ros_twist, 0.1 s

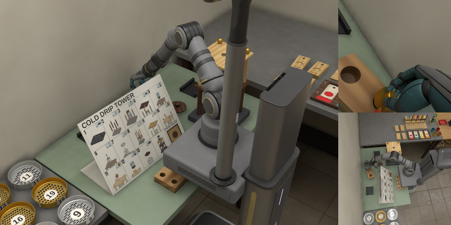R 564 -125 84, 0 0 -100, 97 25 0, 9, tips 14 30 103, 20 51 104, 4 52 105. Base. Camera -516 1022 1237, 48 -61 -63, -79 -61 -1

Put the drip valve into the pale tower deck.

twist: {linear: {x: -0.037, y: -0.017, z: 0.203}, angular: {x: -0.03, y: 0.03, z: -0.09}}
gripper: {position: 0.000}
thumb: {thumb_x: 0.000, thumb_y: 0.000, thumb_z: 0.000}
index: {index_x: 0.002, index_y: 0.012, index_z: 0.012}
middle: {middle_x: 0.000, middle_y: 0.000, middle_z: 0.000}
cmd_vel: {linear: {x: 0.000, y: 0.000}, angular: {z: 0.00}}
